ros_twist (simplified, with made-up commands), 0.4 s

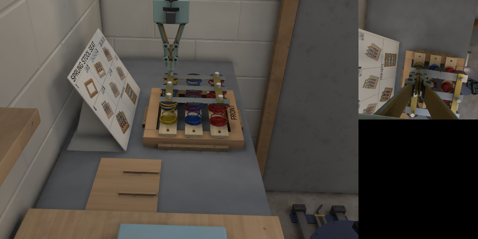R 735 -503 1033, 0 1 -100, -96 30 0, 0. Base. Camera 1049 647 1575, -24 -80 -55, -96 28 2

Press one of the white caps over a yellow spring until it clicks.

twist: {linear: {x: 0.000, y: -0.002, z: -0.027}, angular: {x: 0.00, y: 0.00, z: 0.00}}
gripper: {position: 0.000}
cmd_vel: {linear: {x: 0.000, y: 0.000}, angular: {z: 0.000}}
